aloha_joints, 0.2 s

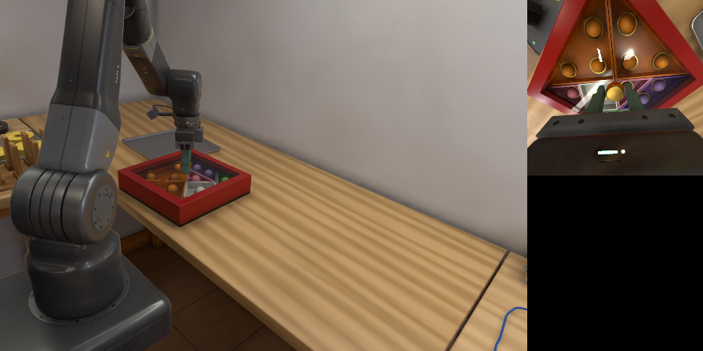R joints -38 36 97 0 48 79, 449 223 81, 0 0 -100, 65 76 0, 37. Torso joints 485. Base. Camera -120 -568 538, 67 59 -44, 69 -72 9
[-0.666, 0.621, 1.687, 0.000, 0.832, 1.373, 0.33, 0.485, 0.000, 0.000, 0.000]

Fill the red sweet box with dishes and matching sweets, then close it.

[-0.665, 0.621, 1.687, 0.000, 0.833, 1.373, 0.42, 0.485, 0.000, 0.000, 0.000]
